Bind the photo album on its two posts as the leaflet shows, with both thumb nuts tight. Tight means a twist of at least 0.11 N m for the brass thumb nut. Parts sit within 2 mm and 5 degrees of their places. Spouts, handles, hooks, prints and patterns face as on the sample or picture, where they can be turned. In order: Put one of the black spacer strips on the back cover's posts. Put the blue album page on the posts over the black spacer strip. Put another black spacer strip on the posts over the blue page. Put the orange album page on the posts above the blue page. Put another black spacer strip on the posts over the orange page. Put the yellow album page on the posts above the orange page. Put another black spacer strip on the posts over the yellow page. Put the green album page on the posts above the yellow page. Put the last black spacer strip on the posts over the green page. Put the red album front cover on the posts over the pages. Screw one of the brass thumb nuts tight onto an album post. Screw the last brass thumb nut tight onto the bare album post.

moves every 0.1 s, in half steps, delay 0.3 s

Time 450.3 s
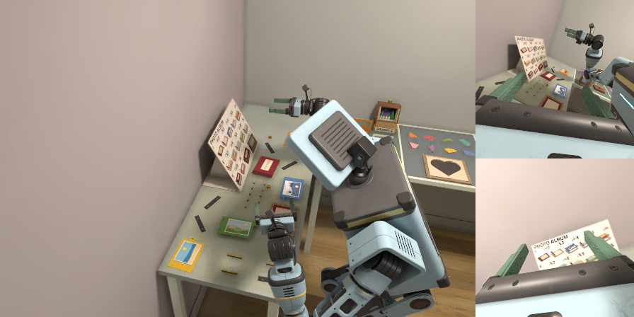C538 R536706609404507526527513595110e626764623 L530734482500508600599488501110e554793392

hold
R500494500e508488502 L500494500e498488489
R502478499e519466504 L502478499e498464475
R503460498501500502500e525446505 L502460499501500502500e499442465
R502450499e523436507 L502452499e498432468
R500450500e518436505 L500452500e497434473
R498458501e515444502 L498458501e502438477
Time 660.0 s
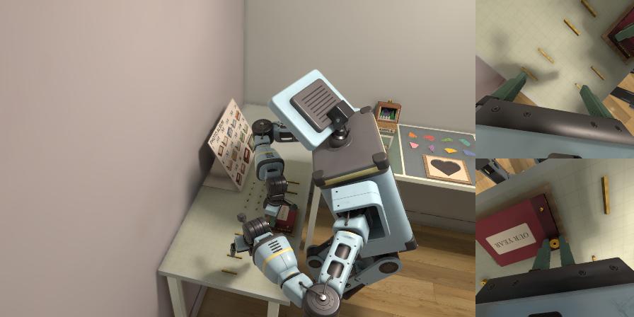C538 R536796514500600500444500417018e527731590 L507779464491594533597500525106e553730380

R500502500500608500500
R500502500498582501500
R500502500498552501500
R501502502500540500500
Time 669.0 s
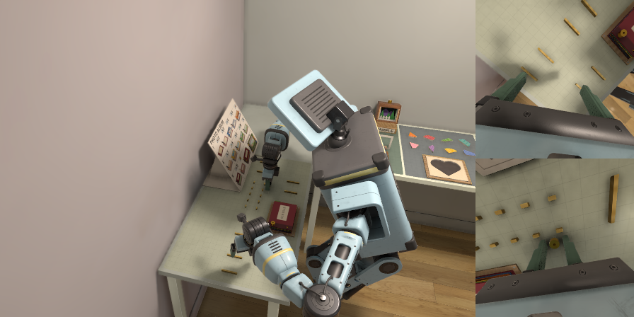C538 R536803579500600500526500596032e570742649 L507779464491594533597500525106e553730380

R500500500
hold
hold
hold
hold
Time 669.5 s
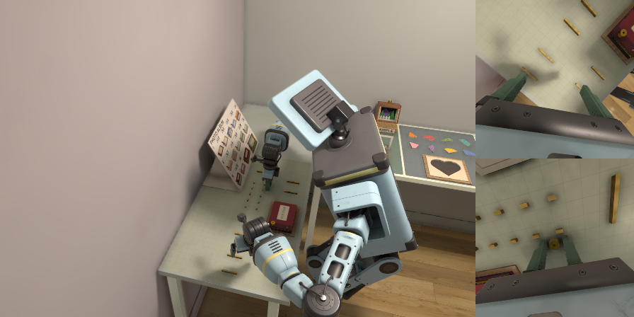C538 R536804579500600500526500597032e570742649 L507779464491594533597500525106e553730380

hold
R500496500
R500492500502500499483
hold
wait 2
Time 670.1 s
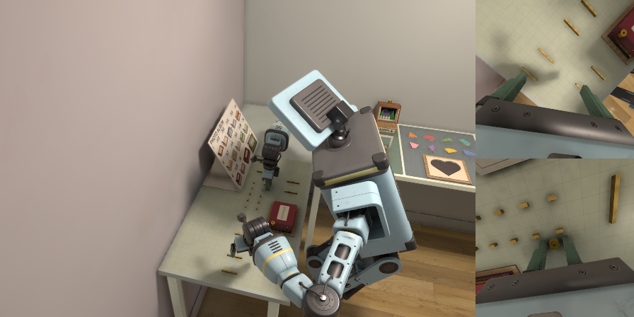C538 R536803579500600500526500596030e570742649 L507779464491594533597500525106e553730380

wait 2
R499492498
R501482497
R501474497500492500500
R502470496500484500500
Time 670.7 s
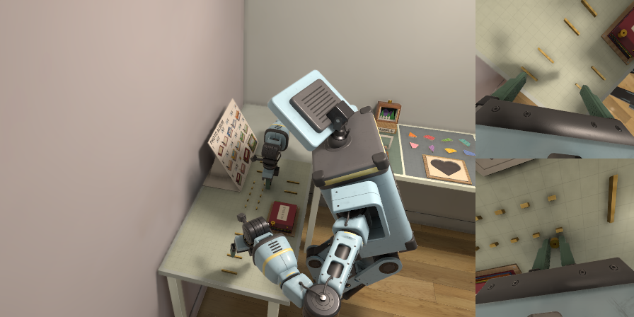C538 R536802579500600501526499596018e569742649 L507779464491594533597500525106e553730380

R502468489500476500500
R504466481499468498500
R506468472499464498500
R507472467500462500500
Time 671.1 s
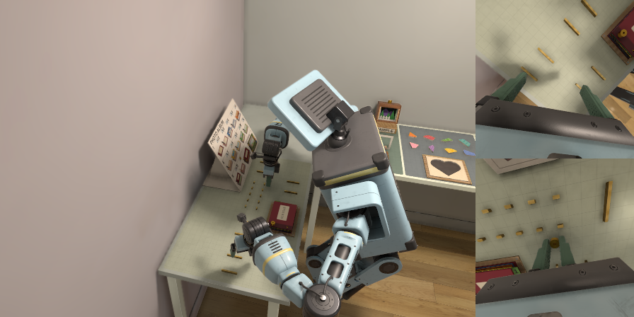C538 R536796578500600501516499599018e568739649 L507779464491594533597500525106e553730380

R507478462500462500500
R507482460500462500500
R509484459500462500500e461492473
R509486459500462500500
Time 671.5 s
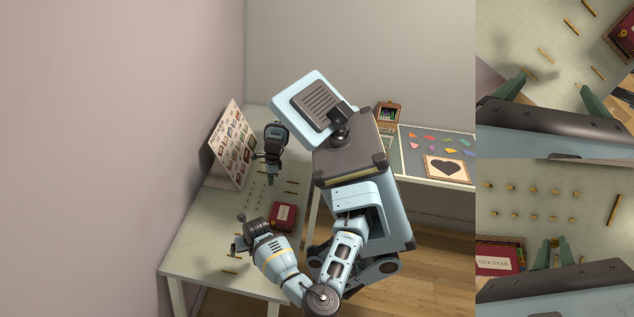C538 R537790572500600501491499600018e563738646 L507779464491594533597500525106e553730380

R508488457499462498500
R510492456499462498500
R508492457500464500500
R508492457500462500500
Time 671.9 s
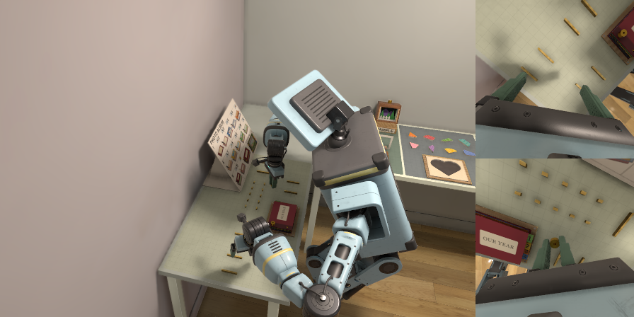C538 R539787563500600501463499593018e555737640 L507779464491594533597500525106e553730380

R508492457500462500500
R511492457500462500500
R511492457500464500500
R510492456499462498500
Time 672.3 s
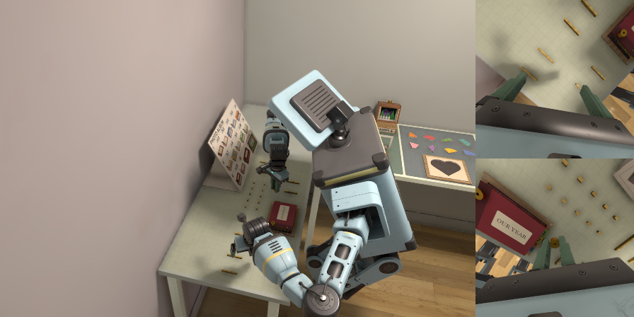C538 R541785553500600501435500576018e545738629 L507779464491594533597500525106e553730380

R508494457499462498500e470490457
R508494457498462501500
R510492456498462501500
R510492456500464500500
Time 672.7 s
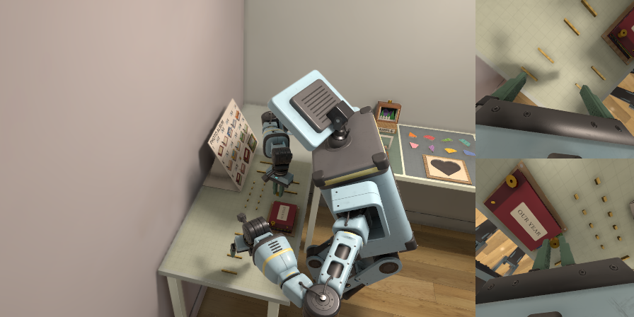C538 R544783543501600501416500554018e538737620 L507779464491594533597500525106e553731380

R508492457500464500500
R508492457500462500500
R510494456499462498500
R510496456499462498500
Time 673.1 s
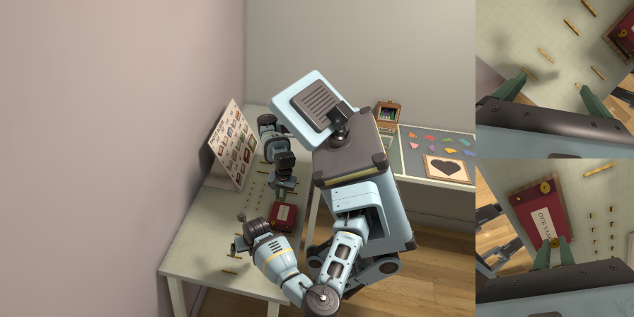C538 R546782534500600501404500529018e533735609 L507779464491594533597500525106e553731380

R510496456500462500500
R508498457500462500500
R508502457498462501500
R509506459498464501500
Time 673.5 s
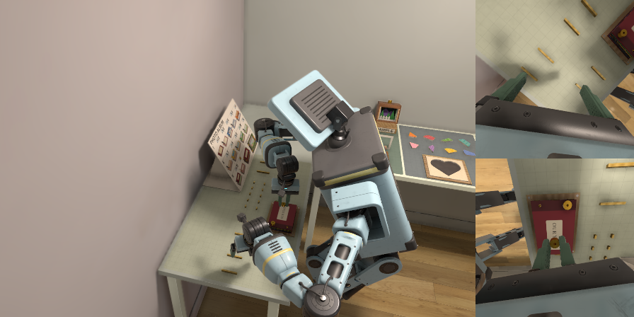C538 R548781524500600501400500500018e529735598 L507779464491594533597500525106e553731380

R510514460500464500500
R508520464500464500500
R504524473500468500500
R502526485500472500500
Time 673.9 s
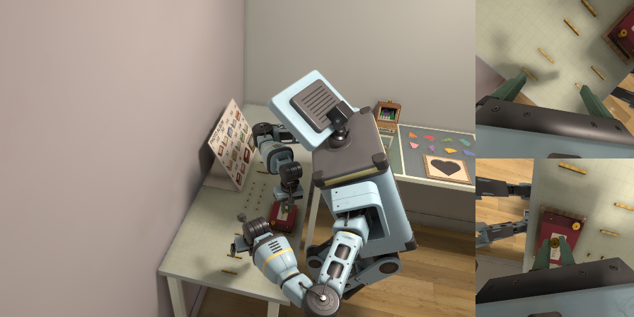C538 R550782515500600500404500472018e527735588 L507779464491594533597500525106e553731380

R501524494499482498500
R502520499499490498500
R500512500
R500508500
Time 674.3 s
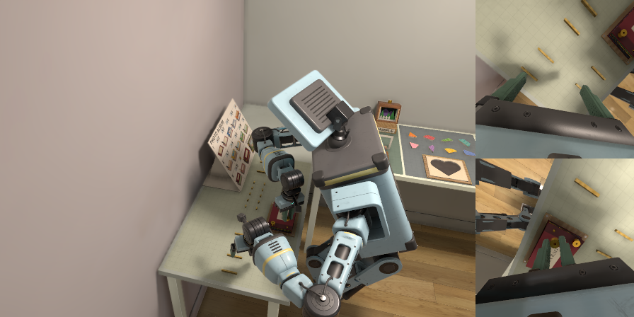C538 R550787511500600501411500454018e527736585 L507779464491594533597500525106e553731380

hold
hold
hold
hold
